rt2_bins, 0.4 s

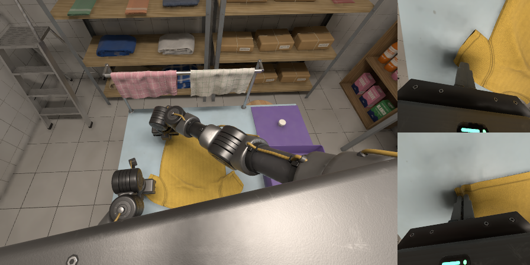R 560 40 16, 16 -3 -99, -16 -99 0, 2. L 317 162 35, 7 -1 -100, -16 -99 0, 0. Base. Head -12 60. Camera 114 -14 788, 49 -10 -87, -21 -98 0

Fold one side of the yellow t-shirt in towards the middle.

0 128 128 128 128 128 128 247 129 128 128 128 128 128 162 128 128 128 128 128
